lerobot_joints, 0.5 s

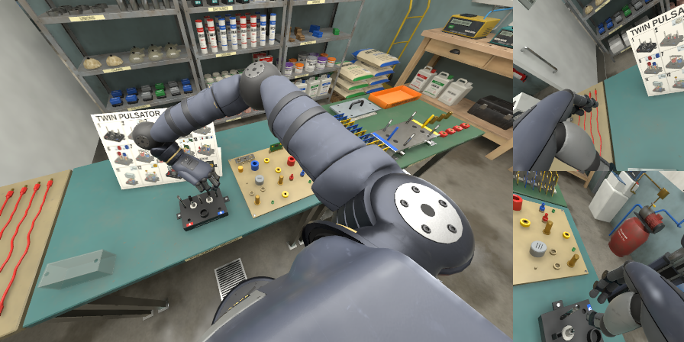R joints 97 14 -117 78 -59 105 30, 462 -129 133, -5 -8 -100, -87 -48 8, 17, tips 15 31 125, 24 63 125, 6 63 125, -10 40 65, -21 39 59. L joints 78 49 -47 104 62 -98 40, 574 266 348, 0 0 -100, -100 0 0, 96, tips 15 12 123, 21 -106 124, 4 -106 125, -13 -107 122, -28 -104 102. Torso joints 707. Base. Head -39 51. Camera 109 -46 605, 49 -40 -78, -63 -78 0
{"right_j1.pos": 97.4, "right_j2.pos": 14.4, "right_j3.pos": -116.7, "right_j4.pos": 78.4, "right_j5.pos": -58.6, "right_j6.pos": 104.9, "right_j7.pos": 30.1, "right_grip.pos": 17, "right_thumb_x.pos": 14.6, "right_thumb_y.pos": 31.1, "right_thumb_z.pos": 124.7, "right_index_x.pos": 24.1, "right_index_y.pos": 62.9, "right_index_z.pos": 125.3, "right_middle_x.pos": 6.2, "right_middle_y.pos": 62.6, "right_middle_z.pos": 125.4, "right_ring_x.pos": -9.7, "right_ring_y.pos": 40.5, "right_ring_z.pos": 65.3, "right_little_x.pos": -21.0, "right_little_y.pos": 39.0, "right_little_z.pos": 59.4, "left_j1.pos": 78.0, "left_j2.pos": 49.3, "left_j3.pos": -46.8, "left_j4.pos": 103.6, "left_j5.pos": 61.6, "left_j6.pos": -98.4, "left_j7.pos": 40.4, "left_grip.pos": 100, "left_thumb_x.pos": 15.1, "left_thumb_y.pos": 12.0, "left_thumb_z.pos": 123.1, "left_index_x.pos": 21.1, "left_index_y.pos": -105.7, "left_index_z.pos": 124.2, "left_middle_x.pos": 4.0, "left_middle_y.pos": -106.2, "left_middle_z.pos": 125.3, "left_ring_x.pos": -12.5, "left_ring_y.pos": -106.9, "left_ring_z.pos": 121.5, "left_little_x.pos": -28.1, "left_little_y.pos": -104.4, "left_little_z.pos": 102.2, "t1.pos": 707.2, "forward.pos": 0.0, "left.pos": 0.0, "turn_left.pos": 0.0, "pan.pos": -38.9, "tilt.pos": 51.0}

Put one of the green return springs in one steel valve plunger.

{"right_j1.pos": 98.8, "right_j2.pos": 32.0, "right_j3.pos": -121.9, "right_j4.pos": 100.5, "right_j5.pos": -63.8, "right_j6.pos": 96.5, "right_j7.pos": 34.6, "right_grip.pos": 18, "right_thumb_x.pos": 14.6, "right_thumb_y.pos": 31.2, "right_thumb_z.pos": 124.7, "right_index_x.pos": 24.1, "right_index_y.pos": 62.7, "right_index_z.pos": 125.3, "right_middle_x.pos": 6.2, "right_middle_y.pos": 62.7, "right_middle_z.pos": 125.4, "right_ring_x.pos": -9.7, "right_ring_y.pos": 39.9, "right_ring_z.pos": 65.9, "right_little_x.pos": -21.3, "right_little_y.pos": 39.5, "right_little_z.pos": 58.9, "left_j1.pos": 77.9, "left_j2.pos": 49.4, "left_j3.pos": -46.8, "left_j4.pos": 103.7, "left_j5.pos": 61.5, "left_j6.pos": -98.3, "left_j7.pos": 40.4, "left_grip.pos": 100, "left_thumb_x.pos": 15.1, "left_thumb_y.pos": 12.0, "left_thumb_z.pos": 123.1, "left_index_x.pos": 21.1, "left_index_y.pos": -105.7, "left_index_z.pos": 124.2, "left_middle_x.pos": 4.0, "left_middle_y.pos": -106.2, "left_middle_z.pos": 125.3, "left_ring_x.pos": -12.5, "left_ring_y.pos": -106.9, "left_ring_z.pos": 121.5, "left_little_x.pos": -28.1, "left_little_y.pos": -104.4, "left_little_z.pos": 102.2, "t1.pos": 708.4, "forward.pos": -0.1, "left.pos": 0.0, "turn_left.pos": 0.0, "pan.pos": -38.7, "tilt.pos": 50.9}
